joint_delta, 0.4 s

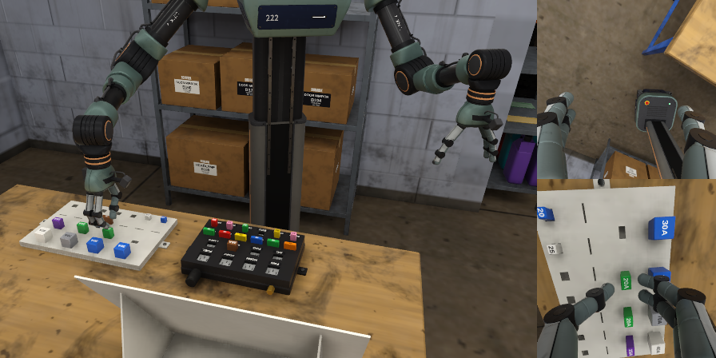R joints 2 44 73 44 -76 15, 419 -552 58, 6 -2 -100, 89 -45 6, 29, tips 0 -24 145, 12 22 146, -12 22 146. L joints 22 20 93 21 -115 91, 511 351 205, 0 0 -100, 0 -100 0, 126, tips 0 75 145, 12 -74 147, -12 -74 147. Torso joints 916. Base. Camera 1380 -331 678, -86 17 -48, 19 98 1

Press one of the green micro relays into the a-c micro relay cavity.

R506493476494514484501t500500500i500499500m500499500 B500500500
